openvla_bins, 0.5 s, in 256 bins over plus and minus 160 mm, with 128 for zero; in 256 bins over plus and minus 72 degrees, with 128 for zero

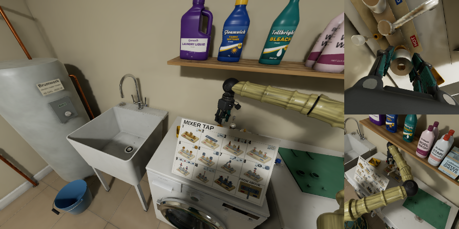R 331 31 802, 0 83 55, -90 24 -36, 48. Base. Camera 1475, 0 -83 -56

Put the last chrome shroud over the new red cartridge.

131 148 141 128 130 129 89 128 128 128
